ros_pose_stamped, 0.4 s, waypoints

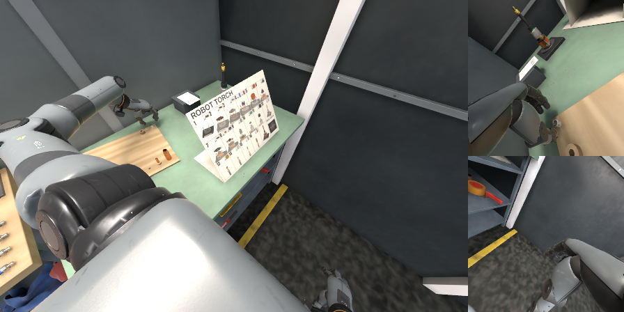R 287 -199 653, 0 1 -100, 100 0 0, 96, tips 17 -13 122, 29 106 123, 6 107 125, -18 107 121. L 316 787 856, 1 14 -99, -100 8 0, 41, tips 17 -21 124, 26 -78 125, 6 -79 125, -13 -40 66. Base. Head 40 52. Camera 108 49 1365, 48 40 -78, 64 -77 0
right_pose: {position: {x: 0.2872, y: -0.1993, z: 0.6533}, orientation: {x: -0.708, y: -0.706, z: -0.004, w: 0.003}}
right_gripper: {position: 0.0960}
right_thumb: {thumb_x: 0.0168, thumb_y: -0.0128, thumb_z: 0.1219}
right_index: {index_x: 0.0291, index_y: 0.1060, index_z: 0.1235}
right_middle: {middle_x: 0.0056, middle_y: 0.1071, middle_z: 0.1246}
right_ring: {ring_x: -0.0180, ring_y: 0.1069, ring_z: 0.1211}
left_pose: {position: {x: 0.3160, y: 0.7872, z: 0.8561}, orientation: {x: -0.676, y: 0.733, z: 0.049, w: 0.053}}
left_gripper: {position: 0.0409}
left_thumb: {thumb_x: 0.0172, thumb_y: -0.0212, thumb_z: 0.1239}
left_index: {index_x: 0.0264, index_y: -0.0784, index_z: 0.1249}
left_middle: {middle_x: 0.0056, middle_y: -0.0789, middle_z: 0.1249}
left_ring: {ring_x: -0.0131, ring_y: -0.0404, ring_z: 0.0665}
base: {forward: 0.0000, left: 0.0000, turn_left: 0.000}
head: {pan: 0.698, tilt: 0.900}

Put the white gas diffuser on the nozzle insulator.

right_pose: {position: {x: 0.2872, y: -0.1993, z: 0.6533}, orientation: {x: -0.708, y: -0.706, z: -0.005, w: 0.002}}
right_thumb: {thumb_x: 0.0168, thumb_y: -0.0127, thumb_z: 0.1219}
right_index: {index_x: 0.0291, index_y: 0.1059, index_z: 0.1235}
right_middle: {middle_x: 0.0056, middle_y: 0.1070, middle_z: 0.1246}
right_ring: {ring_x: -0.0180, ring_y: 0.1068, ring_z: 0.1211}
left_gripper: {position: 0.0239}
left_thumb: {thumb_x: 0.0173, thumb_y: -0.0270, thumb_z: 0.1234}
left_index: {index_x: 0.0252, index_y: -0.0673, index_z: 0.1245}
left_middle: {middle_x: 0.0056, middle_y: -0.0673, middle_z: 0.1245}
left_ring: {ring_x: -0.0132, ring_y: -0.0404, ring_z: 0.0659}
base: {forward: -0.0002, left: 0.0000, turn_left: 0.000}
